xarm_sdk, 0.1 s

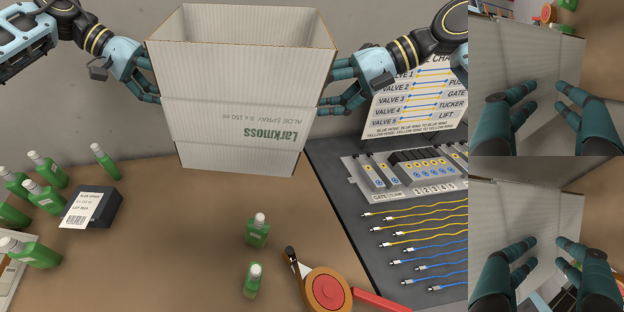R 522 -179 388, 9 76 -64, -8 -64 -76, 27, tips 19 -21 131, 19 22 131, -19 23 131, -19 -21 131. L 558 148 388, -9 -76 -64, 7 64 -77, 27, tips 18 22 131, 19 -21 131, -19 -21 131, -19 22 131. Base. Head 0 49. Camera 133 0 647, 66 0 -75, 0 -100 0
right.set_servo_cartesian([521.7, -179.0, 388.4, -130.1, 0.1, -7.1])
right.set_gripper_position(207)
right.move_thumb(18.6, -21.3, 130.9)
right.move_index(18.6, 22.0, 130.8)
right.move_middle(-18.6, 22.6, 130.8)
right.move_ring(-18.6, -21.1, 130.8)
left.set_servo_cartesian([557.8, 147.7, 387.6, -130.0, -0.1, 173.6])
left.set_gripper_position(205)
left.move_thumb(18.5, 21.8, 131.4)
left.move_index(18.6, -21.3, 130.6)
left.move_middle(-18.6, -21.3, 130.8)
left.move_ring(-18.6, 21.9, 131.2)
base.move(0.0, 0.0, 0.0)
head.move(0.0, 48.7)

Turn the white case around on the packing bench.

right.set_servo_cartesian([521.4, -174.4, 387.8, -130.2, 0.1, -6.8])
right.set_gripper_position(277)
right.move_thumb(18.6, -31.0, 132.8)
right.move_index(18.6, 22.3, 130.8)
right.move_middle(-18.6, 23.0, 130.8)
right.move_ring(-18.6, -32.5, 132.7)
left.set_servo_cartesian([556.8, 142.9, 387.7, -130.1, -0.1, 173.4])
left.set_gripper_position(309)
left.move_thumb(18.5, 22.2, 131.4)
left.move_index(18.6, -35.2, 133.6)
left.move_middle(-18.6, -33.5, 132.8)
left.move_ring(-18.6, 21.8, 131.2)
base.move(-6.4, 3.9, 0.6)
head.move(-0.1, 48.7)
